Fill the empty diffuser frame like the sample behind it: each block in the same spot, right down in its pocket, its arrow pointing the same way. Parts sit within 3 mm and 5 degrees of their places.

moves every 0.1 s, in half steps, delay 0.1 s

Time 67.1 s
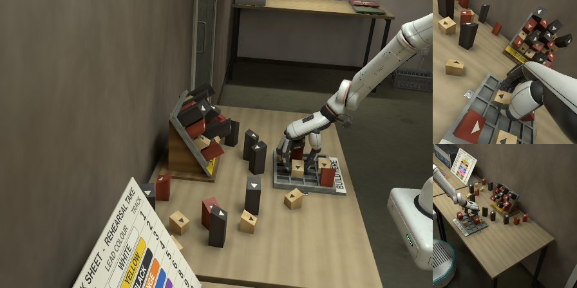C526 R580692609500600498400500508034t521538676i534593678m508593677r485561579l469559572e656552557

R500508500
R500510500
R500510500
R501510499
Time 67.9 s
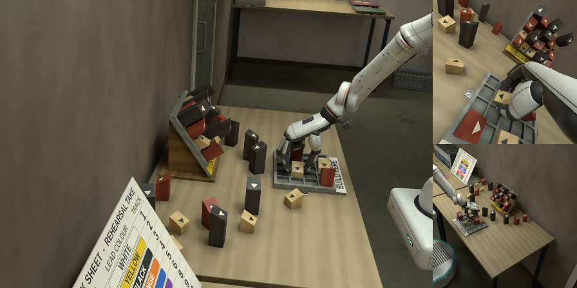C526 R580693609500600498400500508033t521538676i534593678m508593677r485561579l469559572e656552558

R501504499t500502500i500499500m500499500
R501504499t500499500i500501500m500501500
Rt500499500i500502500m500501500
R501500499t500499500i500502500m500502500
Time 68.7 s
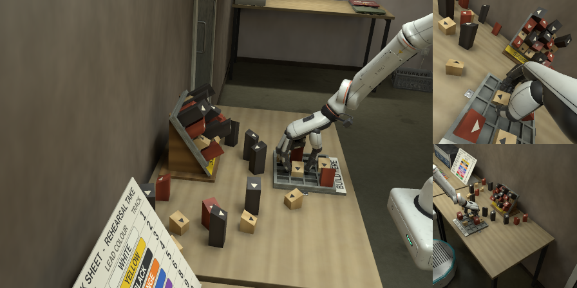C526 R580690609500600498400500508048t521531677i534600678m509600677r485559581l468559574e657551556

R478414479503494500500r500499505l501498507
R456424459506486500500r500500503l501499506
R434442441507480499500r500500503
R422460431509476497500r500500503
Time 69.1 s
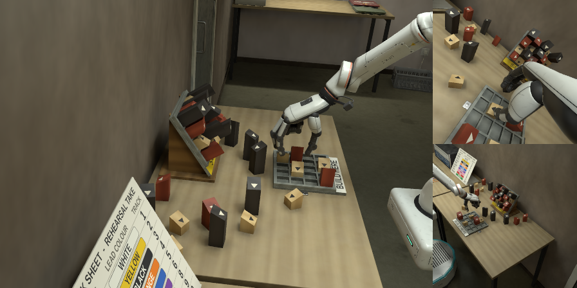C526 R575675605499600501400499503065t521523677i534609678m509609678r486557588l469556581e663548546

R419470428510476499500r500500503l501500502
R417478425510474502500t500501500r500500503
R417484425510474505500r500500503
R417488425508474506500
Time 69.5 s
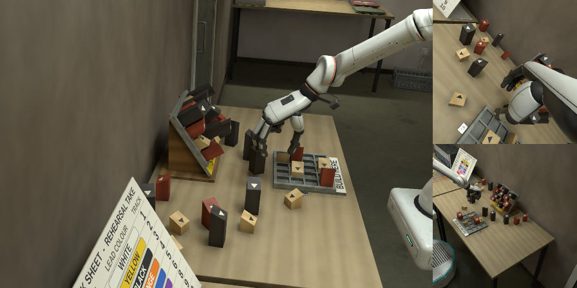C526 R558668590500600509401501486065t521523677i534609678m509610678r486557592l470556585e662548543

R418492423508474506500
R417492425508474506500
R419496425508476506500
R419498425508476506500
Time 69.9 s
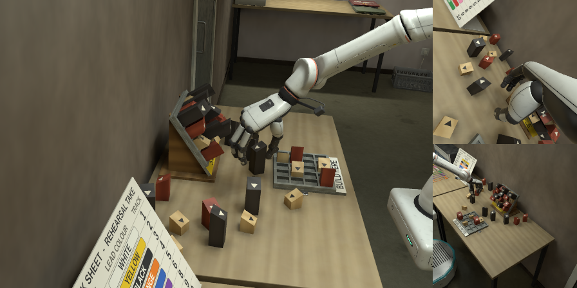C526 R537666571495598517406501465065t521523677i534609678m509610678r486557594l470556585e655550543

R418498423507474507500
R417500425508474509500
R418502426508474509500
R419502425508474509500
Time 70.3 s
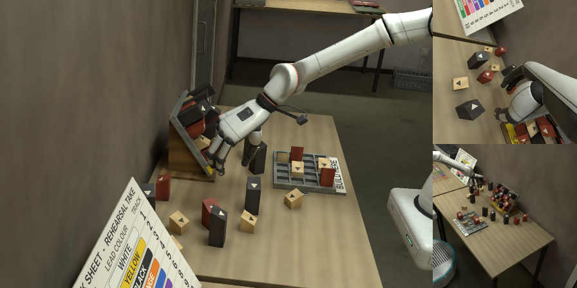C526 R519667555488597523415502448065t521523677i534609678m509610678r486557594l470556585e644552542

R421504426507474510500
R418506426507474510500
R418506426507474510500
R419506428504474510500
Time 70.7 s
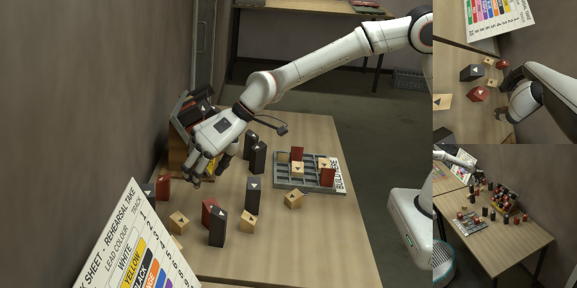C526 R503668541480595526424502435065t521523677i534609678m509610678r486557594l470556585e631558540

R419508428505474512500
R418510426505474512500
R418512426505474512500
R419514430504474513500
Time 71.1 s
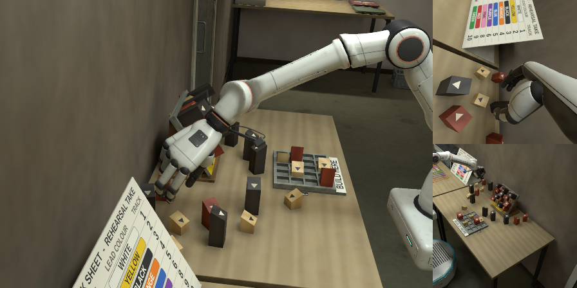C526 R483670523469591526440502420065t521523677i534609678m509610678r486557594l470556585e617567536

R422516431504474513500
R425518433504474513500
R432520438502476511500
R449518457500484508500
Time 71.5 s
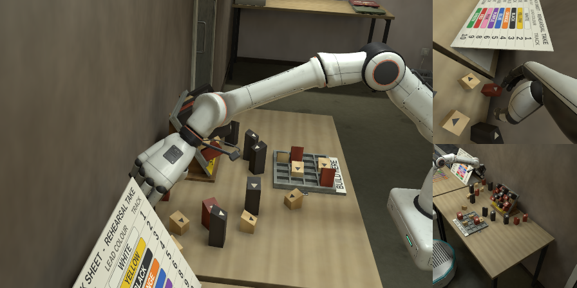C526 R466674507458588523456502410065t521523677i534609678m509610678r486557594l470556585e604580532

R467514473498490507500
R486508491
R497502500498498504500
hold
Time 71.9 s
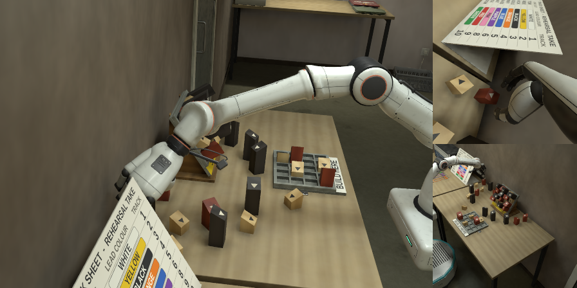C526 R460676502455587520461501408065t521523677i534609678m509610678r486557594l470556585e598589529

hold
R501500501
hold
hold
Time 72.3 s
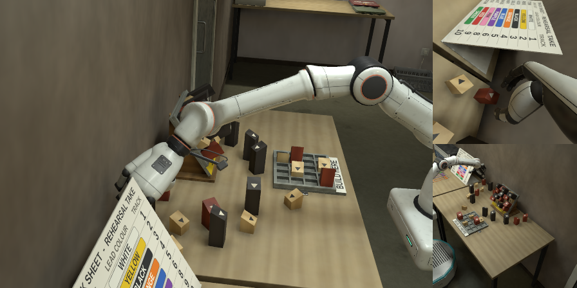C526 R460676502454586520461500408065t521523677i534609678m509610678r486557594l470556585e598589530

hold
R503496503
R504496504
hold
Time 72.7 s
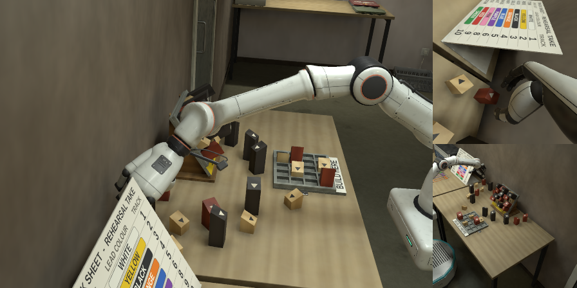C526 R460676502454586520461500408065t521523677i534609678m509610678r486557594l470556585e598589530

hold
hold
R501510499500498500500t500505500i500494500m500496500
R502526496
